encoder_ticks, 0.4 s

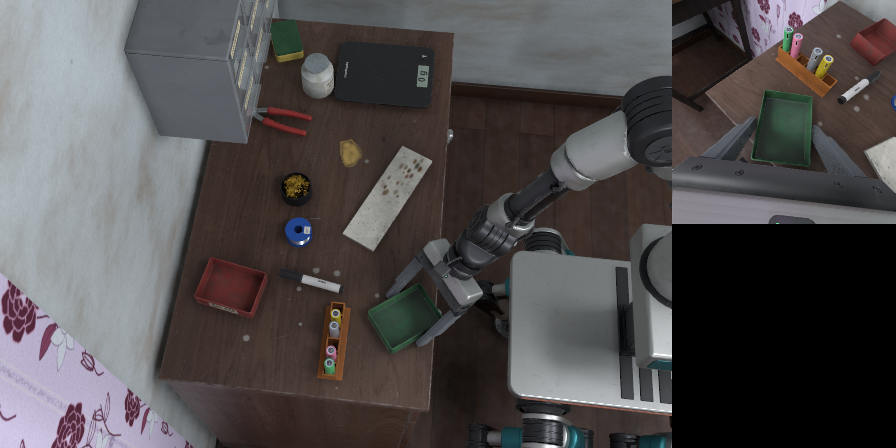R joints 6 28 11 127 108 13 -139, 521 117 23, 45 33 -83, 59 -80 0, 102. Torso joints 160. Camera 578 608 1425, 7 -43 -90, -99 -12 -2
2115,2370,2177,3497,3273,2199,471,102,160

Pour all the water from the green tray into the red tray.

2104,2377,2162,3497,3302,2206,442,102,160
